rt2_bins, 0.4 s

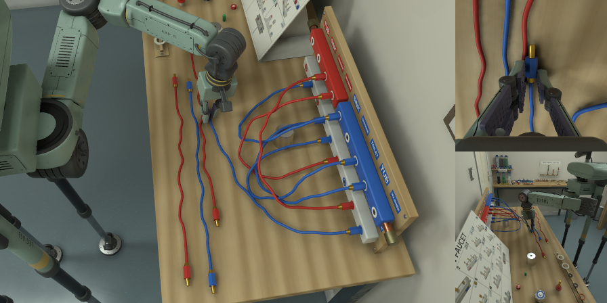R 575 149 24, -18 5 -98, 97 16 -17, 15. Base. Camera 516 -519 935, 8 51 -86, 99 -16 0

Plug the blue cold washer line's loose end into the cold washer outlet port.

0 130 127 137 128 127 128 255 128 128 128
